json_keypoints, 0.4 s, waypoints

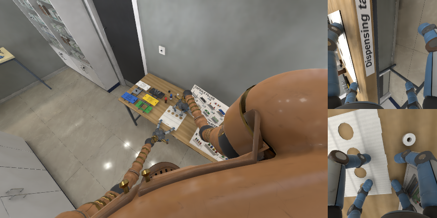R 608 -463 823, 5 10 -99, -43 -90 -12, 78, tips 0 -49 179, 50 0 179, -1 48 178, -50 0 179. L 494 -221 749, 39 -67 -63, -83 3 -55, 195, tips 0 110 179, 113 -3 177, 3 -113 177, -110 0 179. Base. Head -25 57. Camera 97 -31 1854, 49 -23 -84, -42 -91 0
{"right": {"points": [601.7, -475.7, 941.8, 628.7, -419.6, 828.2, 586.9, -507.1, 817.0], "thumb": [0.0, -49.4, 179.1], "index": [50.0, -0.1, 179.2], "middle": [-1.2, 47.8, 178.1], "ring": [-49.5, -0.1, 179.2]}, "left": {"points": [447.3, -139.8, 823.8, 404.7, -217.7, 689.2, 584.2, -223.7, 808.1], "thumb": [0.0, 109.9, 178.8], "index": [113.4, -3.0, 177.1], "middle": [2.8, -113.4, 177.1], "ring": [-109.8, 0.0, 178.8]}, "base": [0.0, 0.0, 0.000], "head": [-0.432, 0.994]}

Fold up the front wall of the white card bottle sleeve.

{"right": {"points": [599.1, -470.3, 940.3, 627.1, -411.5, 827.4, 584.0, -502.4, 814.9], "index": [49.8, -0.1, 179.3], "middle": [0.8, 52.0, 180.0], "ring": [-49.8, -0.1, 179.3]}, "left": {"points": [447.9, -140.1, 822.0, 407.1, -215.7, 688.9, 580.8, -223.6, 800.9], "thumb": [0.0, 109.8, 178.8], "index": [104.3, 4.4, 180.3], "middle": [-4.4, -104.2, 180.4], "ring": [-109.9, 0.0, 178.8]}, "base": [0.1, -0.1, 0.001]}
